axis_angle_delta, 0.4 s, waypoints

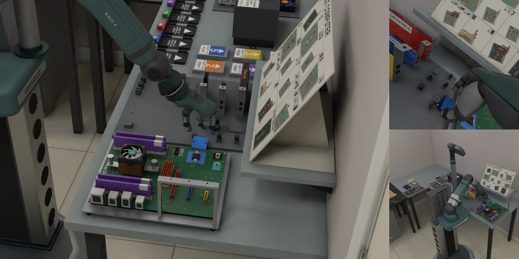R -48 627 52, -12 0 -99, 2 100 0, 31, tips 15 14 124, 15 78 126, 6 43 73. Base. Camera 1254 803 1040, -79 -12 -60, -16 99 2

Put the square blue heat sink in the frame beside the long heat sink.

position: 0.0 0.1 -3.4; rotation: 0.18 -0.81 -0.55 0.2; gripper: 3.3; thumb: 0.0 -0.1 0.0; index: 0.0 0.1 0.0; middle: 0.0 0.0 0.2
base: 0.0 0.0 0.0
